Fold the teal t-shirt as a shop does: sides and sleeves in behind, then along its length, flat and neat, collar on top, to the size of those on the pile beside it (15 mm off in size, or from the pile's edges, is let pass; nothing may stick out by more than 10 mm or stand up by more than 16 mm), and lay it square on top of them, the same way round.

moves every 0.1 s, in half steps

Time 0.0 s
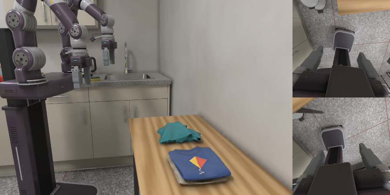C514 R428541482499600501485501401094e381433487 L448523550500600500486500401094e393432576

R498498500 L498498500
B502498501
B507492505
B514483510
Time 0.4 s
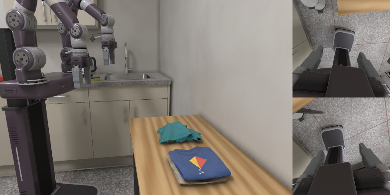C514 R429541482500600500486500401094e382433486 L448523549500600500487500401094e394432575

B522475516
B528468520
B534461524
B539456528
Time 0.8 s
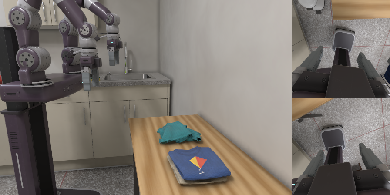C514 R443541469499600500492500400094e394433473 L458523538500600500493500400094e401432563

R502500500 B543453531
B545450532
B547448532
L502500500 B547448532
